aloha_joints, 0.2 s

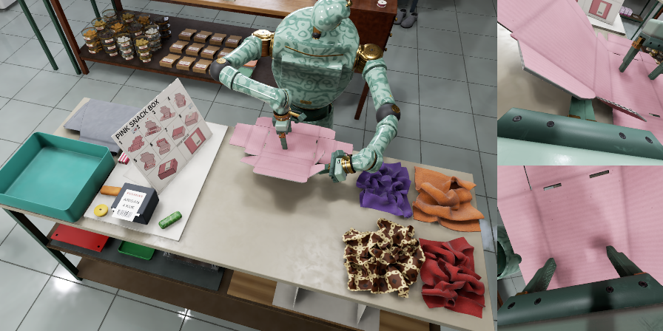R joints 120 26 -94 100 -107 90 -44, 553 -35 817, 2 22 -98, 100 1 2, 95. L joints 100 24 -64 47 -87 93 -101, 727 101 851, 2 -84 -54, -100 -2 -1, 0. Torso joints 111. Base. Camera 1585 67 1927, -60 -16 -78, -25 97 0
[1.739, 0.415, -1.109, 0.817, -1.513, 1.619, -1.755, 0.00, 2.092, 0.446, -1.641, 1.747, -1.871, 1.578, -0.764, 0.87, 0.111, 0.000, 0.000, 0.000]

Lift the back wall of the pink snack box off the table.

[1.714, 0.552, -1.064, 1.136, -1.505, 1.550, -1.537, 0.00, 2.071, 0.441, -1.651, 1.736, -1.873, 1.567, -0.772, 0.87, 0.111, 0.000, 0.000, 0.000]
